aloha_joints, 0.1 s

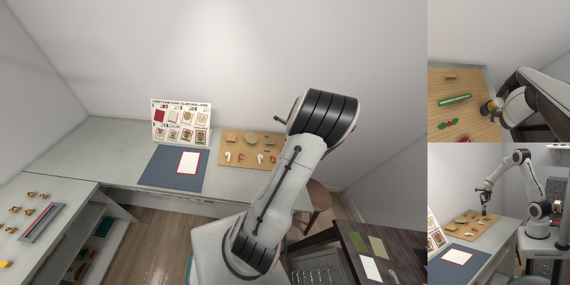R joints 48 25 105 -47 23 51, 474 -507 898, -1 0 -100, 35 -94 -1, 22, tips 21 36 176, 22 97 178, 9 62 105, -14 57 93, -31 56 82. Torso joints 498. Base. Camera 18 131 1566, 66 -20 -72, -29 -96 0
[0.841, 0.429, 1.838, -0.812, 0.403, 0.883, 0.16, 0.021, 0.036, 0.176, 0.022, 0.097, 0.178, 0.009, 0.062, 0.105, -0.014, 0.057, 0.093, -0.031, 0.056, 0.082, 0.498, 0.000, 0.000, 0.000]

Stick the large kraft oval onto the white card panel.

[0.841, 0.410, 1.833, -0.778, 0.425, 0.836, 0.21, 0.021, 0.031, 0.176, 0.022, 0.102, 0.178, 0.009, 0.062, 0.105, -0.014, 0.057, 0.094, -0.030, 0.056, 0.083, 0.499, 0.000, 0.000, 0.000]
